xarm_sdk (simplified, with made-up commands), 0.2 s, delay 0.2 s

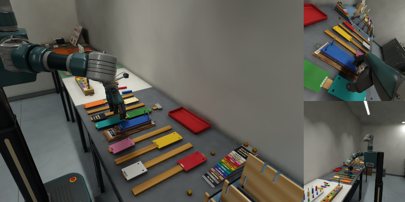R 417 -237 75, 0 -1 -100, -4 -100 1, 62, tips 15 8 125, 23 86 125, 7 86 125, -10 40 66, -22 39 59. Base. Camera 119 -1028 598, 47 75 -47, 85 -53 0
arm.set_servo_cartesian([417.1, -236.7, 75.3, 179.2, -0.2, -2.0])
arm.set_gripper_position(552)
arm.move_thumb(14.7, 8.2, 124.5)
arm.move_index(23.4, 85.5, 125.1)
arm.move_middle(6.6, 85.6, 125.3)
arm.move_ring(-9.7, 40.3, 65.5)
arm.move_little(-21.6, 39.4, 59.0)
base.move(0.0, 0.0, 0.0)

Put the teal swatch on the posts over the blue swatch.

arm.set_servo_cartesian([378.5, -196.8, 52.7, 179.5, 0.2, -2.8])
arm.move_thumb(15.1, 8.4, 124.5)
arm.move_middle(6.5, 85.7, 125.4)
arm.move_ring(-9.7, 40.3, 65.7)
arm.move_little(-21.2, 39.4, 58.3)
